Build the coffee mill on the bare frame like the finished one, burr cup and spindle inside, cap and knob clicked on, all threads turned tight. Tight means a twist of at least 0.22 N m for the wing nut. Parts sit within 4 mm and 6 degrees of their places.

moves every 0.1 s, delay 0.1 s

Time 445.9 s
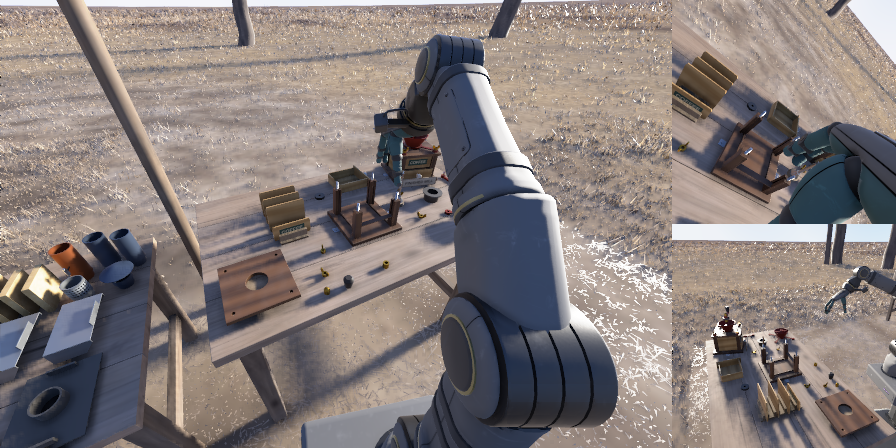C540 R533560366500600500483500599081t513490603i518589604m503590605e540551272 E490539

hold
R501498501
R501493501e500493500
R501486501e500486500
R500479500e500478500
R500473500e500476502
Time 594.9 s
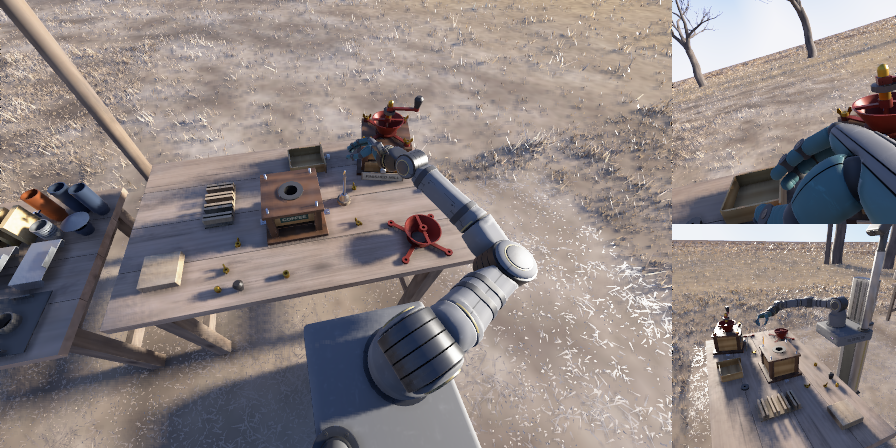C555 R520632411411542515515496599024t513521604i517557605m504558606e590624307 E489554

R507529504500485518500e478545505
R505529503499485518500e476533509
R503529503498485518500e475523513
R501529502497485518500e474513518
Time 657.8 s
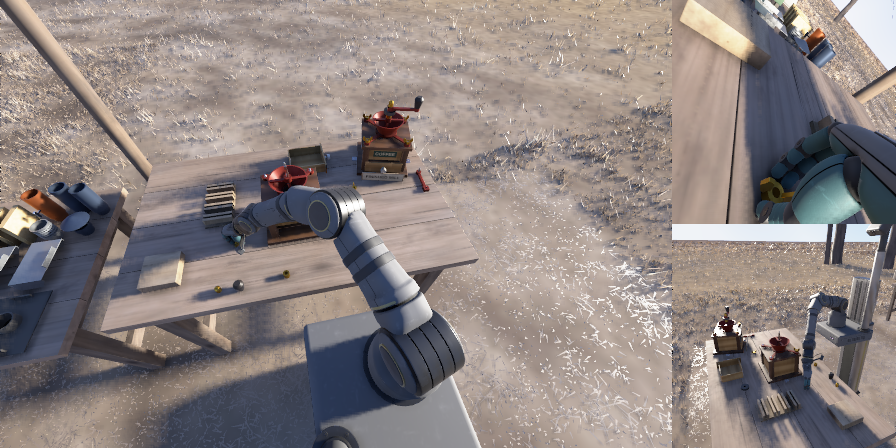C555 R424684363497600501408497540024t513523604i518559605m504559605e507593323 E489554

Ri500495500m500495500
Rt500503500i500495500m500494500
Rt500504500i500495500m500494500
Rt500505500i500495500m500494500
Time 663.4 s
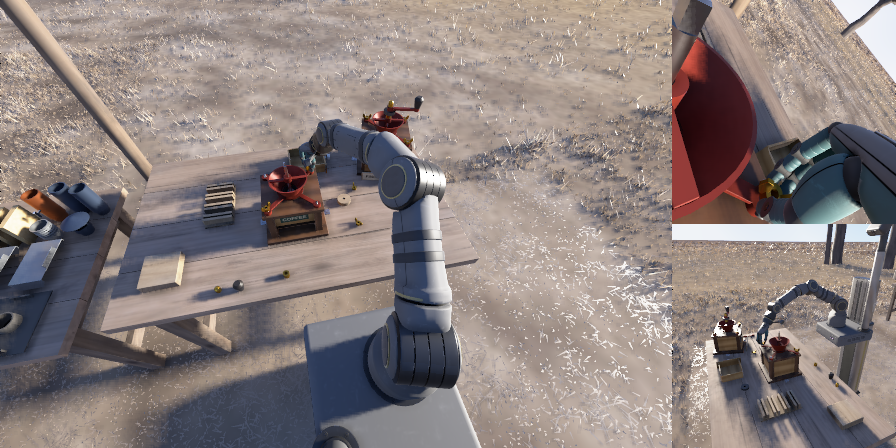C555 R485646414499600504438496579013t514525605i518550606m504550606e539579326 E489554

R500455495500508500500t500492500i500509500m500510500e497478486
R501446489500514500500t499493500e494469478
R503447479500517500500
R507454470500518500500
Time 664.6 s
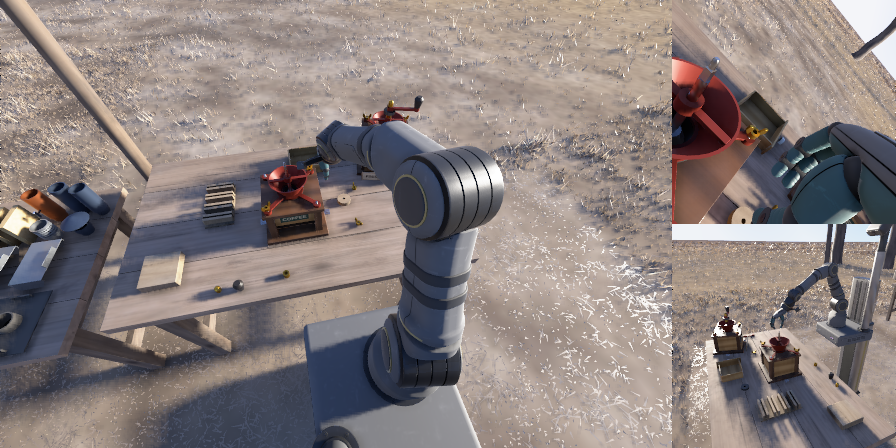C555 R501631388500600504486496599030t513518604i518560606m503561605e535551295 E489554

R539549488500520500500
R538551493500520500500
R536552497500520500500e474515520
R534554501500521500500
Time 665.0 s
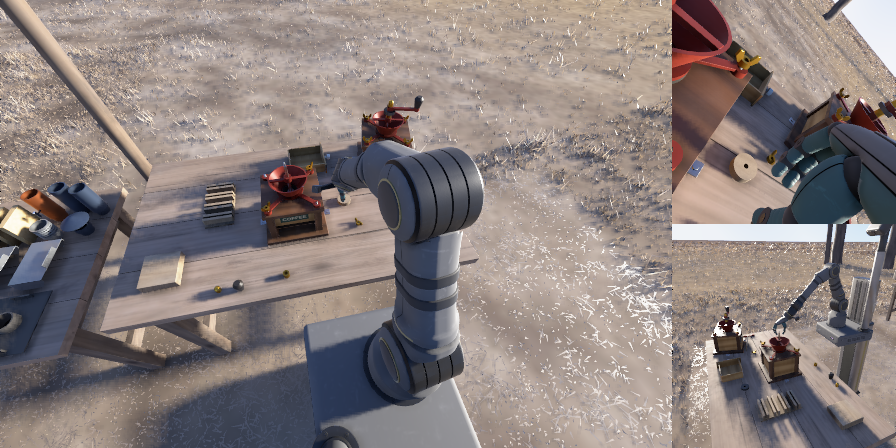C555 R515648383501600503510496599030t513518604i518560606m503561605e529552296 E489554

R530555504500521500500
R525555505500520500500
R516548505500516500500
R509538503501511501500
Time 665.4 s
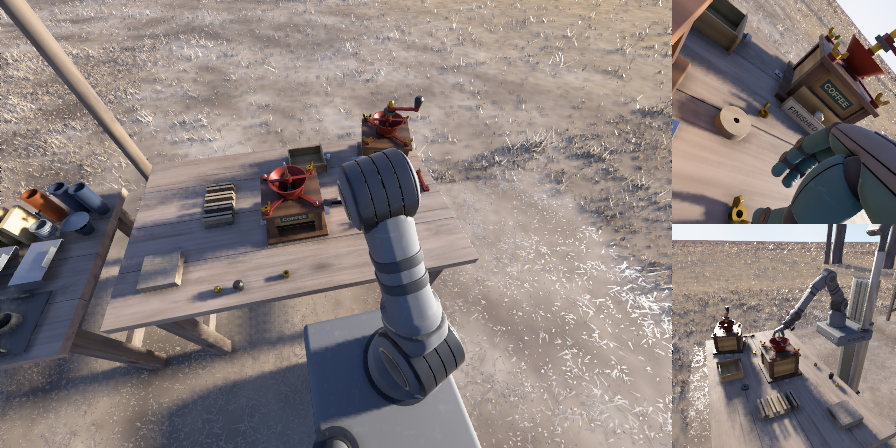C555 R525667383502600502534497594030t513518604i518560606m503561605e518561306 E489554

R503523502501506501500
hold
R500502500500501500500
hold
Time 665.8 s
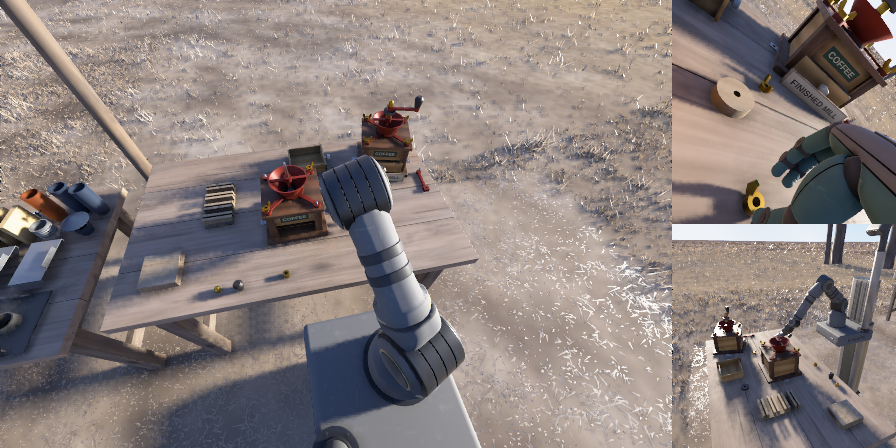C555 R528678384501600503544497590030t513518604i518560606m503561605e514568312 E489554

hold
hold
R500508501t500501500i499499500
R500515501t500506499i499496499m500498499
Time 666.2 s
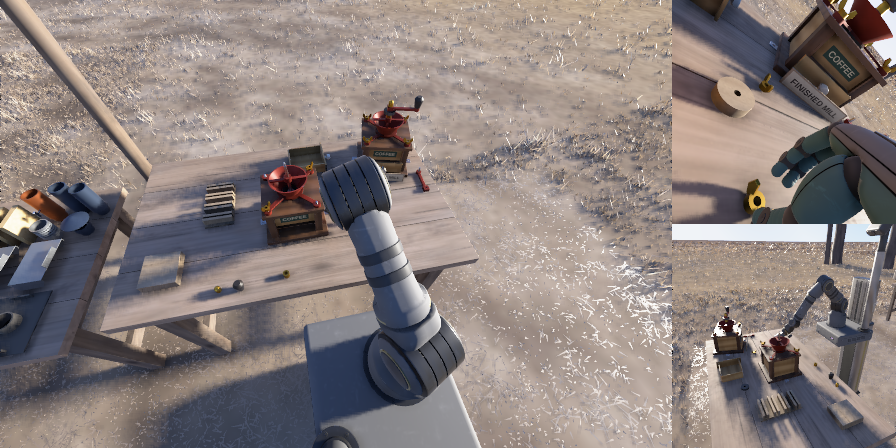C555 R528678384501600503544497590030t513518604i518560606m503561605e514568312 E489554

R500520501t500502500i500499500m500499500
R500517500m500499500
R501511500
hold
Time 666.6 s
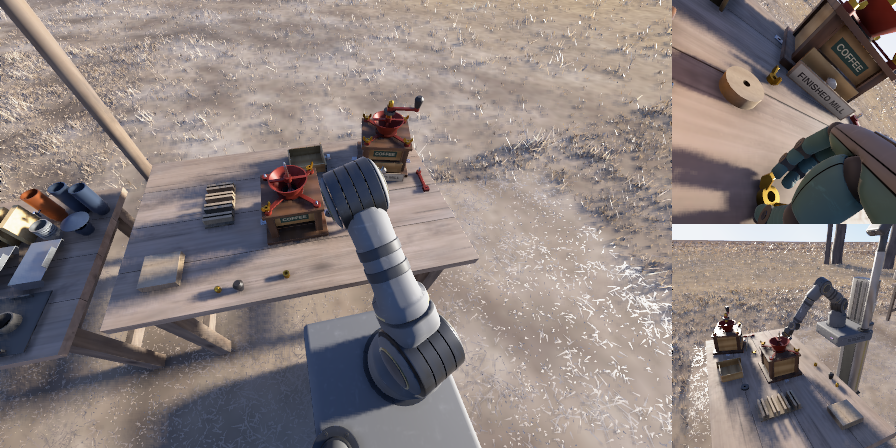C555 R527683384502600503544497590026t513520604i518559605m503559605e514572315 E489554

hold
hold
Rt499501501i500496500m500497500
Rt499503501i500494500m500495500
Rt500504500i500494500m500495500
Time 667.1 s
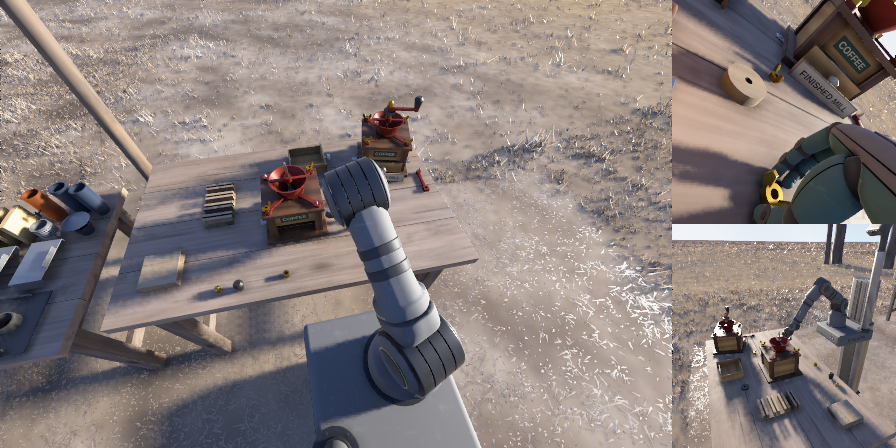C555 R528684384501600503544497590025t513520604i518557606m503558605e514572316 E489554

Rt500505500i500494500m500495500
R500504501t500506500i500494500m500495500
Ri500494500m500495500
Rt499507500i500493500m500495500
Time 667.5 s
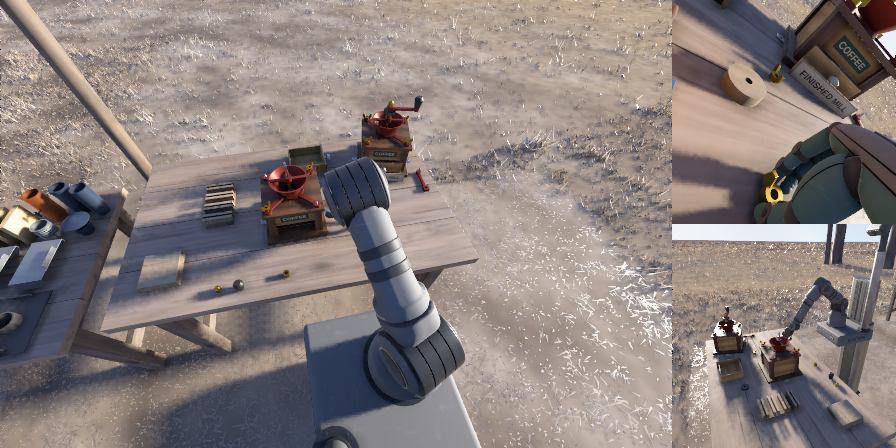C555 R527684384501600503544497590018t513522605i518551606m504553605e514572316 E489554

Rt500508499i500493499m500495500
Rt500505499i500496499m500495500
Rt500504499i499499499
Rt500512497i499493498m500498499
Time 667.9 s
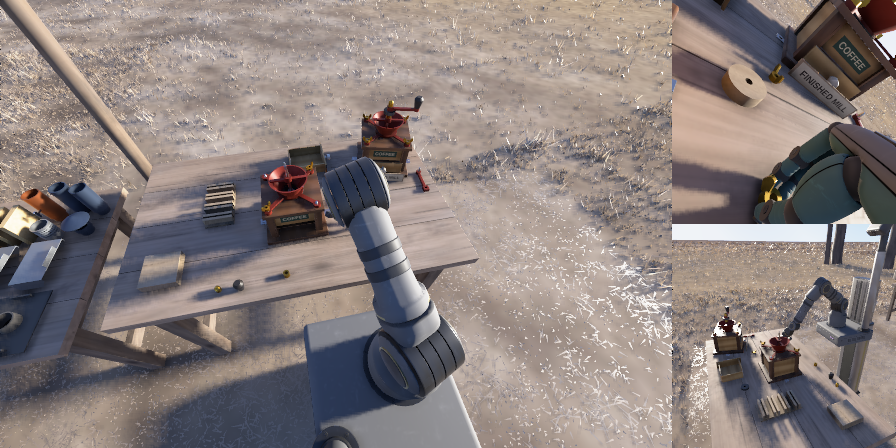C555 R527684384501600503544497590012t513522606i518546606m503547606e514572316 E489554

Rt501519495i499489496m500497498
R501503501t502524492i499486494m500496496
R501496501m500496497
R501490502i498488495
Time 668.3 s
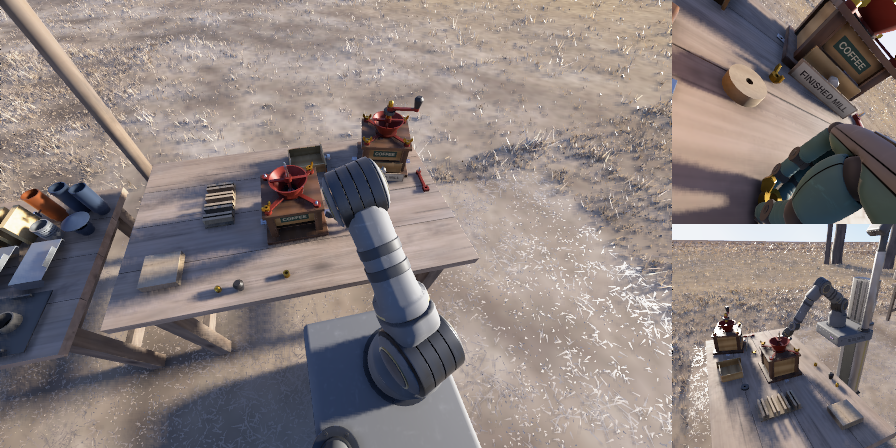C555 R527684384501600502544498590009t512523605i520544606m503546604e514572316 E489554

R501488501t503522493m501495498
R501492500i496487494
hold
hold
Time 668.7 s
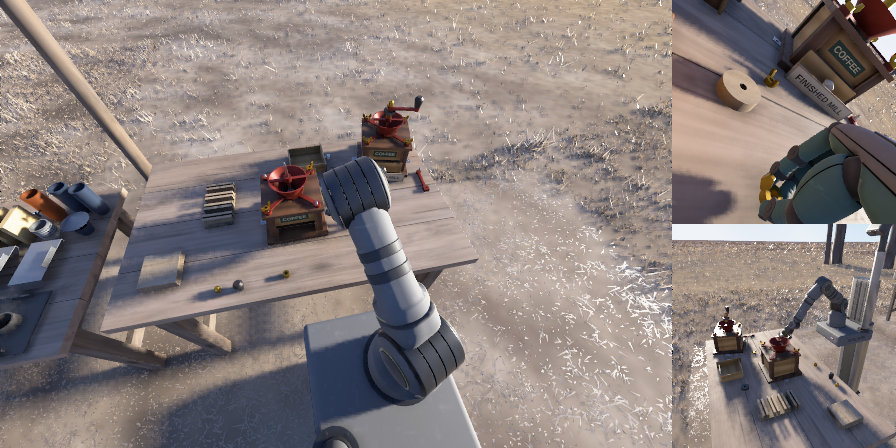C555 R528681384501600503544497590008t511526605i521545606m504548605e514570314 E489554

Rt506520494i497486494m500493497
R500497500
R499484500
R497468500t506520493i494486494
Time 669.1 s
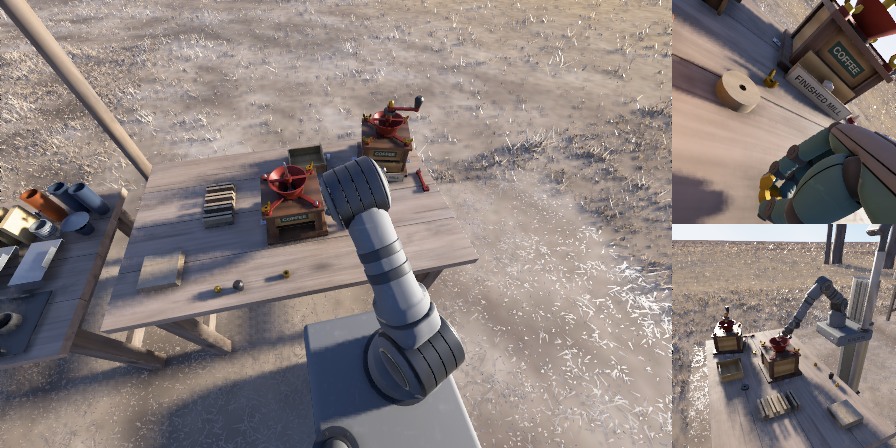C555 R528680384501600503544497590008t511526605i523544606m503547605e514570313 E489554

R491454499501500500500m501491496
R485448497t504513496i493491496m501493497
R477446494
R471448493t503515495i494489495m500492496
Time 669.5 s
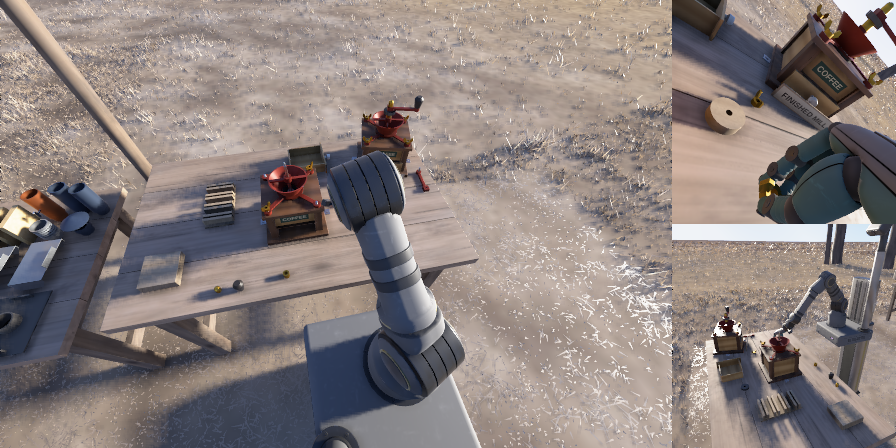C555 R525667384501600504544496590006t514527605i522542605m503548606e518561306 E489554

R464452492t501517494i499489495
R459457492t500519493m500492496
R454462492t498515495i501493497
R451467491t497512496i498495498m501494497
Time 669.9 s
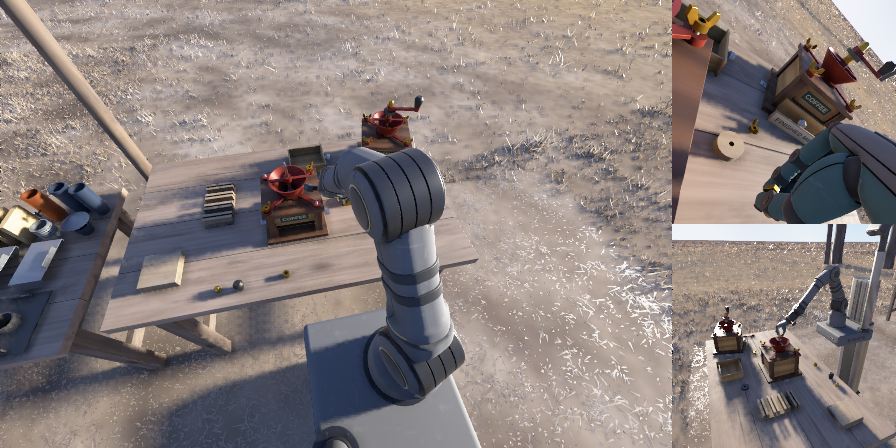C555 R513649381501600504544496590002t517528605i519540604m503546605e523554297 E489554

R453478491t496512496
R459489492501500500500
R472503495t496512496i499495498
R485511498
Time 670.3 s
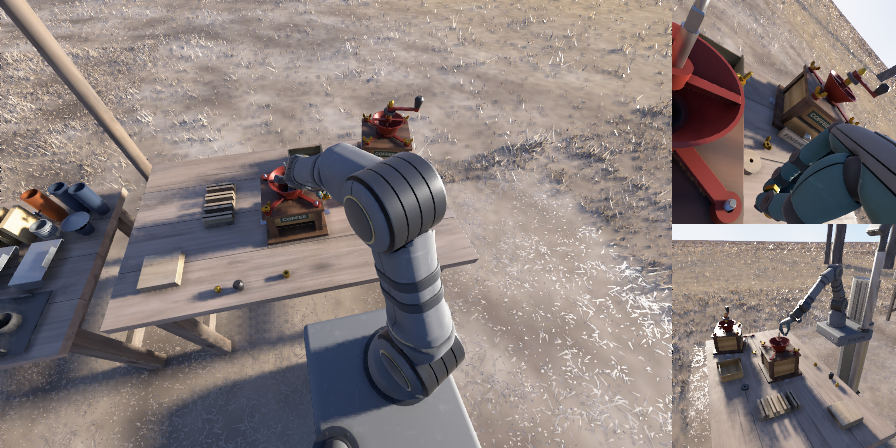C555 R496641378502600504544496590003t516528605i517541605m503547605e521553295 E489554

R495512500500500501500
hold
Rt495512496i500496498
R502500500
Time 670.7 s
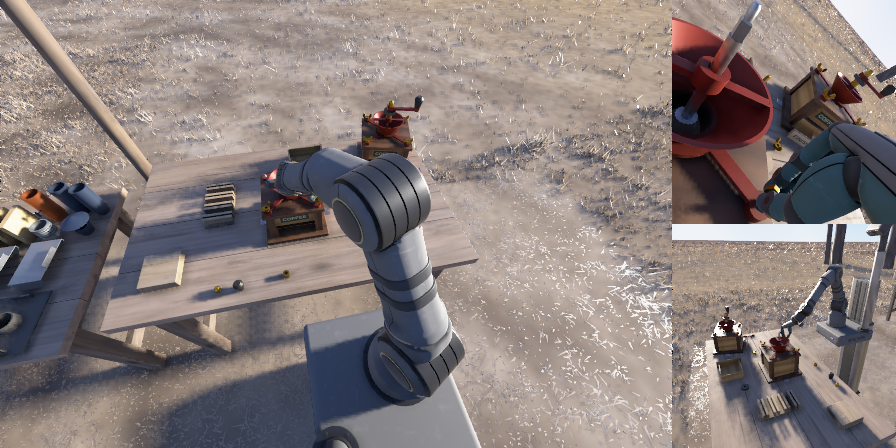C555 R492644378501600505544495590003t516528605i517541605m503547605e519555296 E489554

hold
hold
R500500502498503499500
R500500503497507499500
